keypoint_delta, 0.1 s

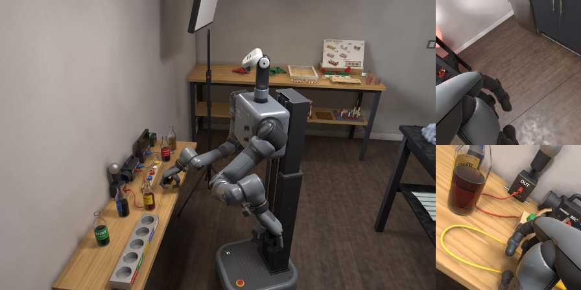R -247 1050 1405, 2 99 -11, -100 3 9, 10, tips 17 28 107, 26 65 109, 6 44 75, -13 40 67. L 161 834 788, -24 96 -10, -95 -22 23, 10, tips 17 -28 108, 26 -65 109, 6 -44 75, -13 -41 67. Base. Camera 1084, 0 49 87, 100 -1 0

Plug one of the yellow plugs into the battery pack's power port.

R501509500504500500495500501t500500500i500500500m500500500r500500500 L500500500496499501504501499t500500500i500500500m500500500r500500500 B500500500
